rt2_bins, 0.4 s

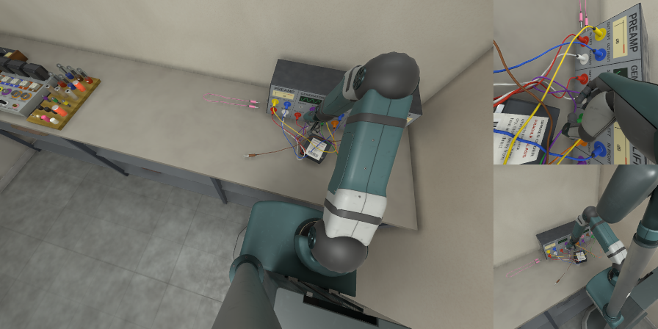R 620 12 979, 7 -45 -89, 73 63 -26, 12, tips 18 28 106, 17 67 108, 6 44 74. Base. Camera -2 189 1756, 40 11 -91, 26 -96 0

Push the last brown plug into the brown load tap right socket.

0 93 184 105 167 126 88 222 128 128 128 128 128 128 128 128 128 128 128 128
